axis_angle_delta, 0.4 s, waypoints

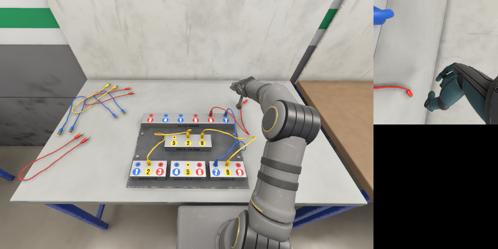R 687 -112 98, 36 -57 -74, 82 58 -4, 18, tips 13 18 91, 14 61 92, 5 37 63. Base. Head 0 50. Camera 17 159 651, 64 0 -77, 0 -100 0

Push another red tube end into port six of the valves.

position: 2.7 -4.8 -6.0; rotation: 0.09 -0.10 0.99 13.0; gripper: 1.8; thumb: 0.0 -0.1 0.0; index: 0.0 0.0 0.0; middle: 0.0 0.0 0.0
base: 0.0 0.0 0.0
